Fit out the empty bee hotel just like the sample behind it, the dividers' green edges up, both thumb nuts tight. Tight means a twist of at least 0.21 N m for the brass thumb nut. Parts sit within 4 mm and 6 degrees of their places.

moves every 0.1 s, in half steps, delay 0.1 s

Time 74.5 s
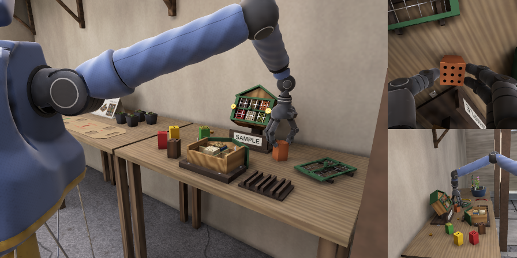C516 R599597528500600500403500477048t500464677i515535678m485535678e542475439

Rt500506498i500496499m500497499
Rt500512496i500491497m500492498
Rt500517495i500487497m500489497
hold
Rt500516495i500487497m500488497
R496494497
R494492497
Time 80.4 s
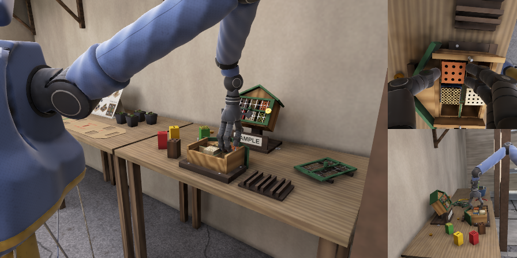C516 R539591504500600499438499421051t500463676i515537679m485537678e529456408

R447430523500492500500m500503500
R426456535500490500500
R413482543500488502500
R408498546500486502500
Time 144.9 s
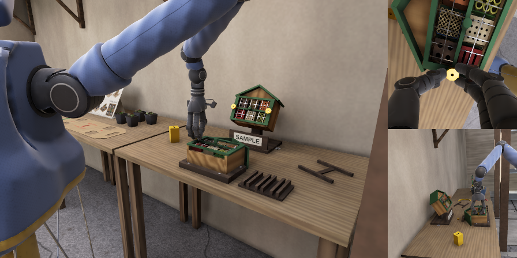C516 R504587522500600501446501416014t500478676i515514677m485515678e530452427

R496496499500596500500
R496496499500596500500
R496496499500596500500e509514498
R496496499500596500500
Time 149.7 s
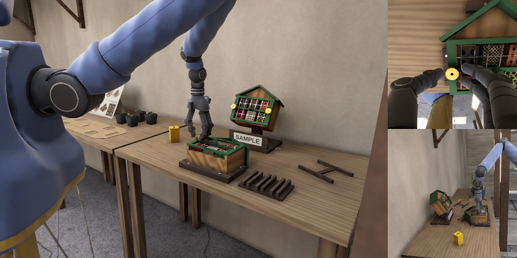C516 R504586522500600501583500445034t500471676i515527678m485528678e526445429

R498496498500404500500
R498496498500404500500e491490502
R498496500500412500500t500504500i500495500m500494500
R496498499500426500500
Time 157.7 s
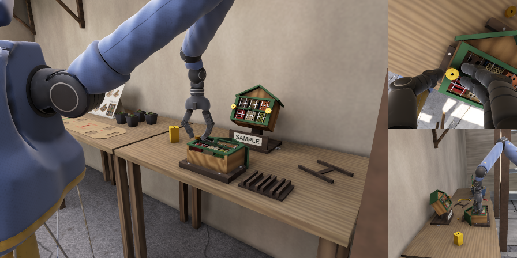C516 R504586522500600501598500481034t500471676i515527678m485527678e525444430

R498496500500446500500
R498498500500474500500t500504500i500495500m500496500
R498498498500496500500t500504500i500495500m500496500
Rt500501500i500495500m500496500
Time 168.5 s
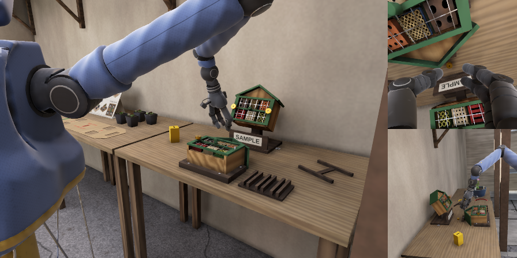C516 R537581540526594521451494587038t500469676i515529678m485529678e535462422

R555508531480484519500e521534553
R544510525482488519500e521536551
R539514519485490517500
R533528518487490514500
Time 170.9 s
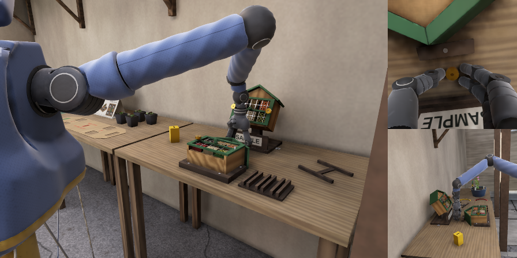C516 R555614549500600500437500577026t500475676i515523678m485523678e544481450

Rt500504500i500495500m500496500
Rt500504500i500496500m500496500
Rt500505500i500495500m500496500
Rt500499500i500501500m500496500
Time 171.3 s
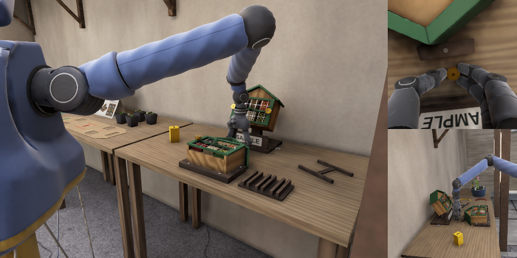C516 R555614549500600500437500577019t500477677i515519678m485520678e544480450

Rt500499500i500501500m500499500
R498494498t500506498i500496499m500497499
R498470498t500511497i500492498m500494498
R498440498t500513496i500490497m500493497
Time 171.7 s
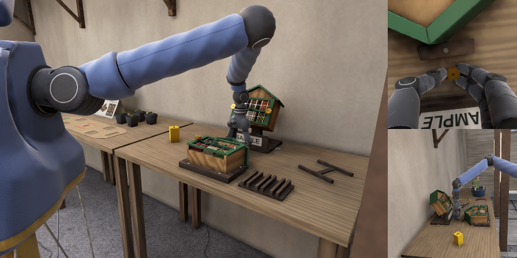C516 R555612549500600500437500577016t500479676i515519678m485518678e544480449

R496414497m500493497
R495404495500496500500t500511496i500489496m500491497
R493400484498488500500t500512495i500488496m500491497e479448482
R491410470498480502500e478448474
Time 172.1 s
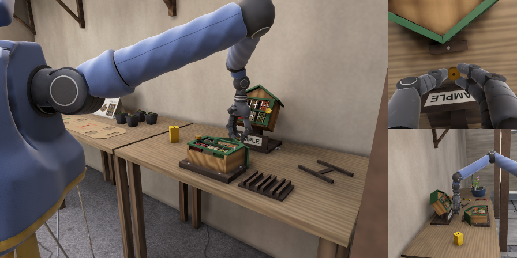C516 R555596548500600501435499576015t500480676i515518678m485517677e542473446

R489424459500472502500
R487442451500466500500
R486458446498464500500
R486466444498464500500
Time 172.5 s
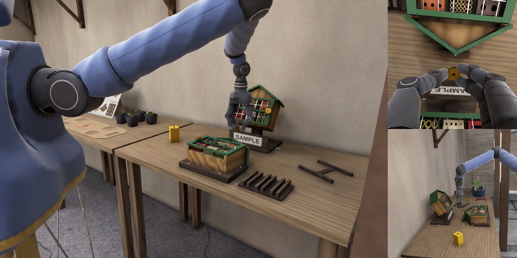C516 R553581539500600501420499560014t500481676i515518678m485517677e537463436

R486470446498464500500
R484472446500462500500
R486476446500462500500
R486478446498464502500
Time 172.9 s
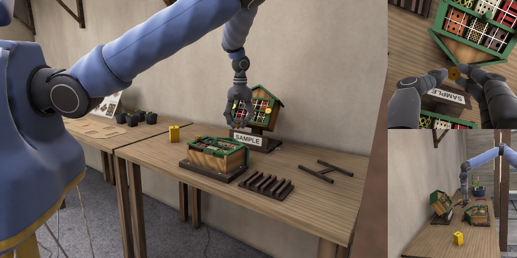C516 R550576528500600501406500535014t500481676i515518678m485517677e533457424

R486480446498464502500
R485484448500464500500
R486486446500464500500
R486488446500464500500e474476463
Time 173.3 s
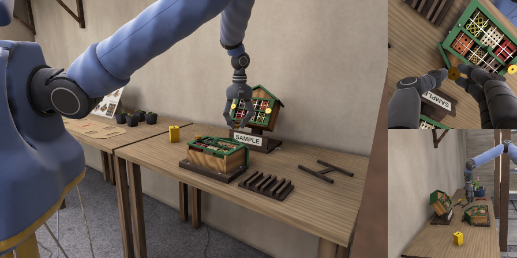C516 R547572515500600501400500504014t500481676i515518678m485517677e526450412

R486490446500462500500
R484494446500462500500
R486496446500464500500
R486496444498464500500
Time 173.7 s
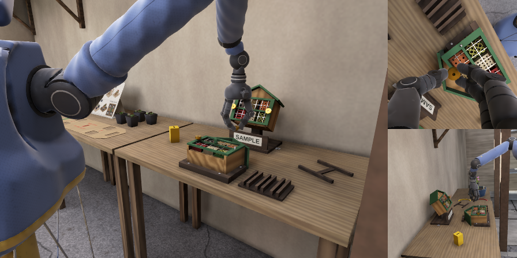C516 R544572505500600501402500480014t500481676i515518678m485517677e521446405

R486496446498464500500
R485498448500464500500
R489506461500474500500
R492512476500480500500
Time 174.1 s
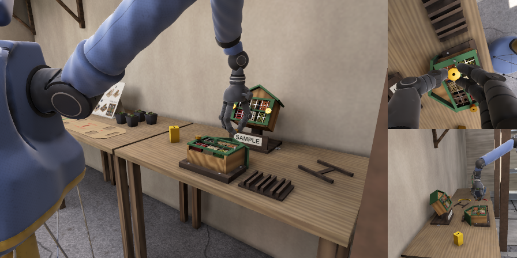C516 R542572494500600501411501454014t500481676i515518678m485517677e515442396

R496510489500472502500
R496502497500456502500i500487495
R498496500500434500500
R496496499500414498500
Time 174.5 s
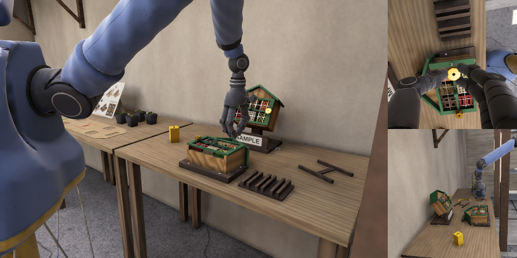C516 R541574492499600501427500432014t500481676i515518678m485517677e514441395

R496496497500406498500
R498496500500404500500
R498496500500404500500
R498498500502406500500
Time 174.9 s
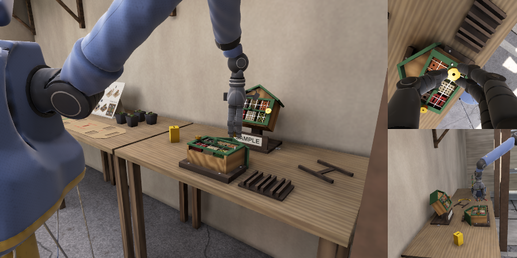C516 R541574492500600500488500401014t500481676i515518678m485517677e511436398

R498496498502404500500e487478516
R498496498502402500500
R496496497500404500500
R498496498500404498500
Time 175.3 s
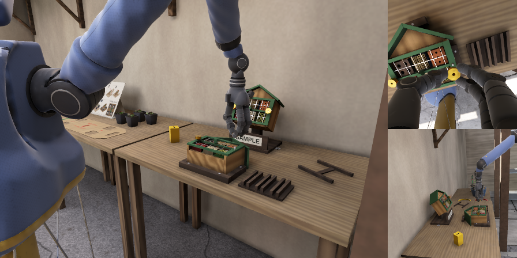C516 R541574492499600500557501418014t500481676i515518678m485517677e507431401

R498496500502404498500
R498496498502414500500e501500504
R498496498500434500500e519524487
R498496498500458500500
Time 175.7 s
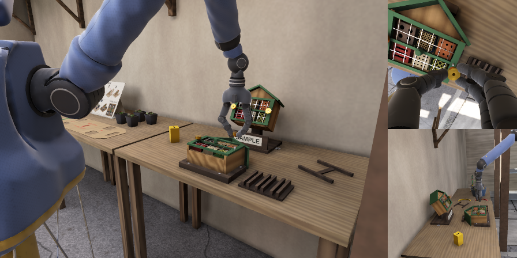C516 R541574492500600500596500471014t500481676i515518678m485517677e505428404

R496498499500482500500
R496496499500496500500
hold
hold
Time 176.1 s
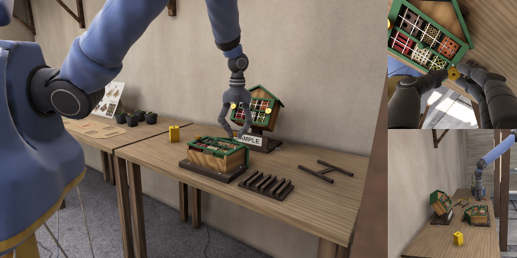C516 R541574492500600501599500484014t500481676i515518678m485517677e506430402

R498514498
R496532497
R496540497500500498500
R498538500
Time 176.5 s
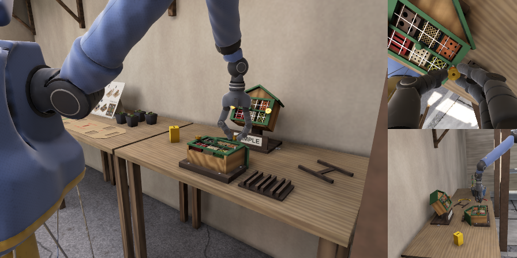C516 R541579492500600500599500484014t500481676i515518678m485517677e508431403

R496528499
R496518499
R496512497
R498512498
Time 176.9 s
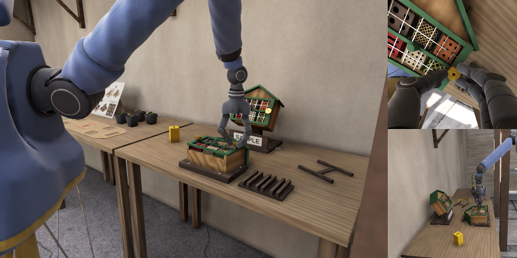C516 R541586492500600501599500484014t500481676i515518678m485517677e513435405

hold
hold
hold
R498500500500514500500t500513495
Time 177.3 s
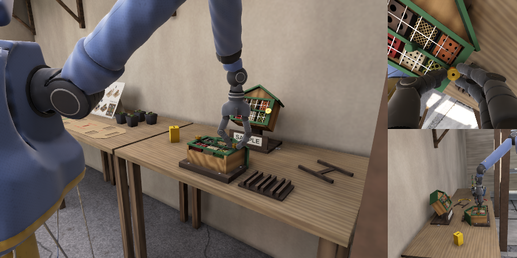C516 R541586492500600501599500484014t500480676i515517677m485516677e513436405

R498500500500532500500t500514495i500487495m500491497
R498498500500558500500
R498498500500582500500
R498500500500596500500
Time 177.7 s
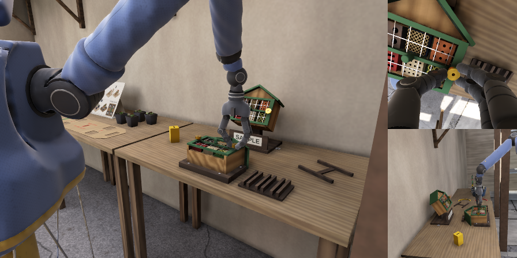C516 R541586492500600500584500446014t500480676i515517677m485516677e515438403

R498500500500598500500
R498498500500598500500
R500498500500598500500
R500500500500598500500
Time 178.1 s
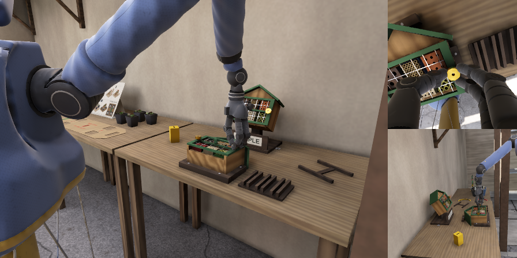C516 R541586493500600500536500407014t500480676i515517677m485516677e517442401

R500498500500596500500
R500498500500598500500
R498498498500598500500
R498498498500596500500
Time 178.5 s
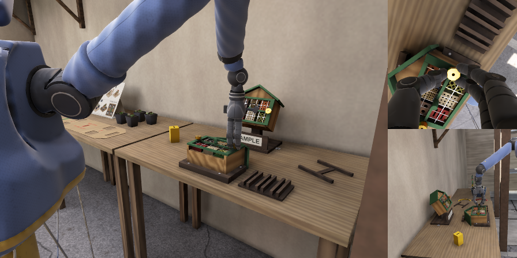C516 R542586493500600500464500407014t500480676i515517677m485516677e520447398

R498500498500596500500
R498498498500596500500
R498498498500596500500
R498500498500598500500
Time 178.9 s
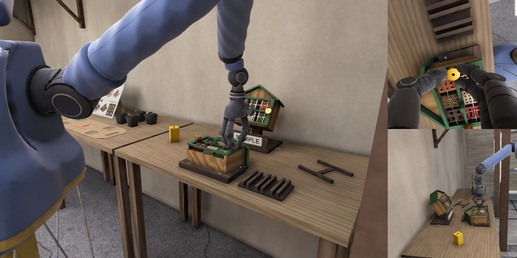C516 R542586493500600501407500462014t500480676i515517677m485516677e522453394

R498498498500596500500
R498498498500596500500
R496500497500596500500
R496498497500598500500
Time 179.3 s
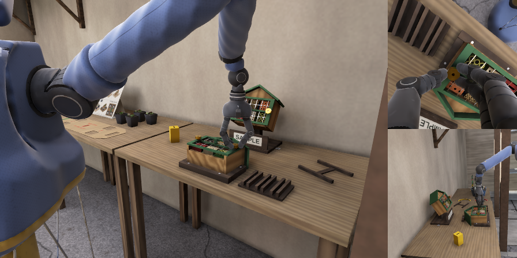C516 R542586492500600501403500524014t500480676i515517677m485516677e524456393

R496498497500598500500
R496498497500596500500
R496498497500596500500
R496498497500596502500
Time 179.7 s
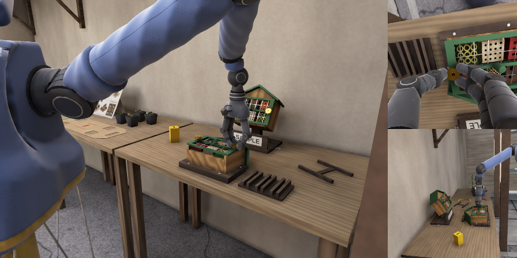C516 R542587492501600501451500587014t500480676i515517677m485516677e525461390

R496498499500596502500
R496498499500596500500
R494498499500596500500
R494498499500596500500
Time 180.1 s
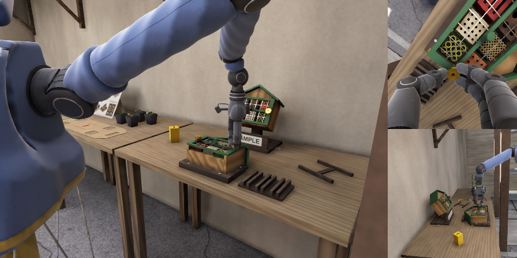C516 R542586492500600501512499599014t500480676i515517677m485516677e527464389

R496498499500596500500
R496498499500596500500
R496498499500592500500t500510496i500491497m500494498
R496498499500568500500t500503499i500497499m500498499e499494506
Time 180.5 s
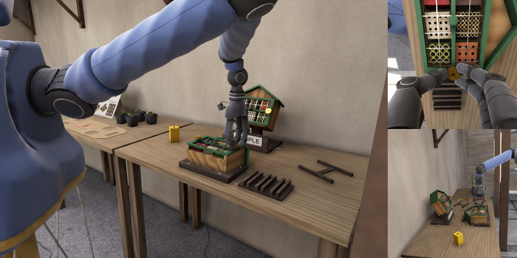C516 R541587492500600501575499566014t500480676i515517677m485516677e528467388

R496498499500542500500t500499500i500501500m500501500e492474513
R496498499500522500500t500498500i500502500m500502500
R498498500500504500500t500497500i500503500m500503500
R498498500500476500500t500495500i500504500m500505500
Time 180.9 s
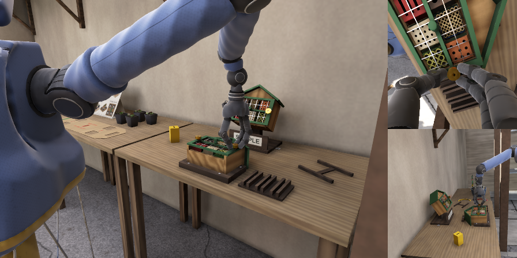C516 R541587492500600500590500543019t500478676i515520678m485519677e527464389

R498496500500446500500t500494500i500508500m500509500
R498494498500424500500
R498494500500410500500t500497500
R498496500500404500500
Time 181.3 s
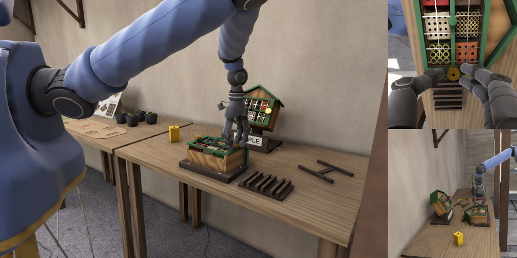C516 R541586492500600500564500577032t500472676i515527678m485527678e526462390

R498498498500404500500
R498498498500404500500
R498496500502404500500
R498496500500404500500
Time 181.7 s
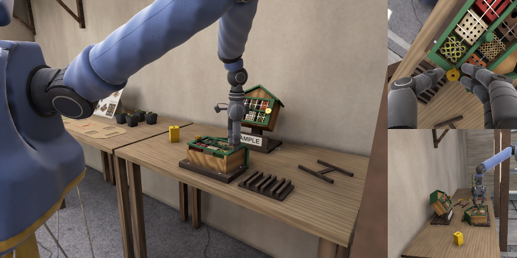C516 R541586492500600500496500600034t500471676i515528678m485528678e525459392

R498496500500404500500
R498498500500404500500e492478513
R498498498500406500500
R498496500502410500500e502502500
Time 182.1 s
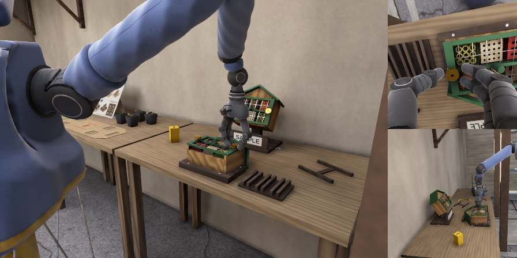C516 R541587492500600500432500573034t500471676i515528678m485528678e523454394

R498496500502408500500
R498498498500408498500
R498498498500404498500
R496496499500404500500
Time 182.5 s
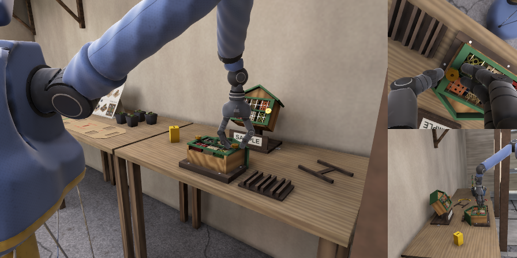C516 R541587492500600500401500512034t500471676i515528678m485528678e522452395

R498496500500404500500
R498496500500404500500
R498496498500404500500
R498496500500404500500
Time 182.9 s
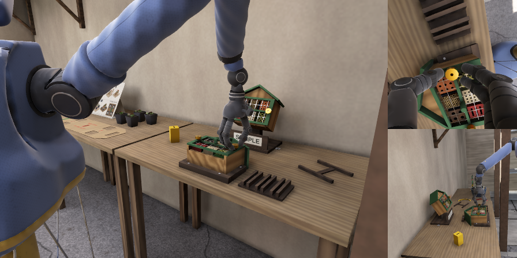C516 R541586492500600500418500443034t500471676i515528678m485528678e520447397

R498498500502402500500
R498496500502404500500
R498496498500404498500
R498496498500404498500
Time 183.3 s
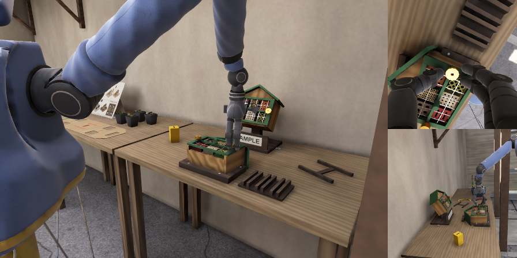C516 R541586492500600500485500401034t500471676i515528678m485528678e517442401

R498498498500404500500
R498496498500404500500
R498496500502404500500
R496498499502404500500
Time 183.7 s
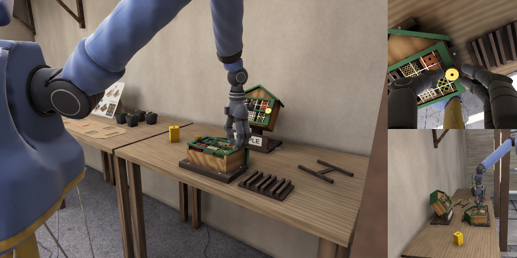C516 R542586492500600500547500411034t500471676i515528678m485528678e515438404

R498498498500404500500
R498496498500404500500
R498496498500406500500t500504500i500497500m500497500
R498498500500418500500t500505500i500496500m500496500
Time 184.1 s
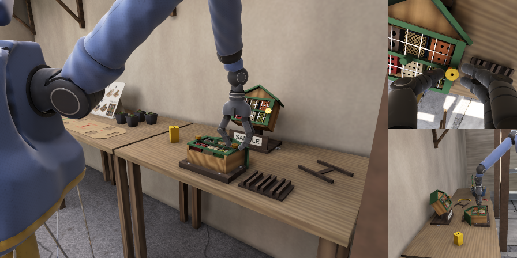C516 R542586492500600500594500465034t500471676i515528678m485528678e512434407

R498498498500436500500i500496500
R498498500502466500500t500505500i500496500m500496500
Rt500499500i500496500m500496500
R498498498500502498500t500499500i500496501
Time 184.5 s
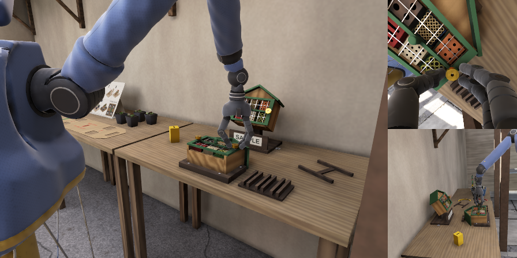C516 R541587492500600501600500502025t500476677i515523678m485523678e510431410

Rt500499500i500496501m500496501
Ri500495500m500496501
Ri500494500m500496501
Ri500494500m500494500
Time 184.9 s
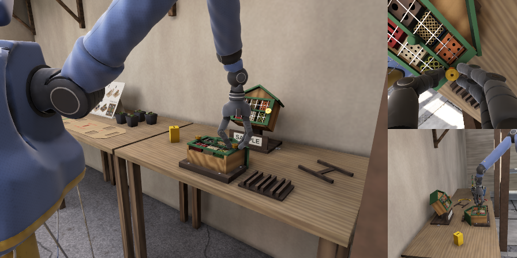C516 R542587492501600501600499501022t500474677i515518678m485519678e510431410

R496496497500504500500i500499500m500494500
R496496497500524500500t500502499i500498499m500498499
R496498499500546500500t500508497i500493497m500495497
R496498499500570500500t500513495i500489495m500490495
